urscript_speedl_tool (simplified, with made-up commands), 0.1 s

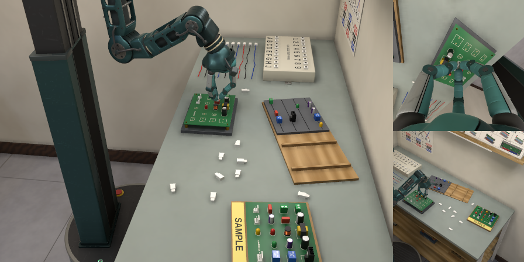R 42 611 1133, -5 100 2, -99 -5 10, 6, tips 0 -11 152, 10 6 153, -10 6 153. Base. Camera 715, -2 55 84, 100 4 0

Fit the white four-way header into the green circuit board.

speedl(in_tool([0.073, 0.181, 0.041, -0.06, 0.04, 0.13]), a=5)
rq_move(255)
set_thumb([0.000, 0.000, 0.000])
set_index([0.000, 0.000, 0.000])
set_middle([0.000, 0.000, 0.000])
set_base([0.000, 0.000, 0.00])
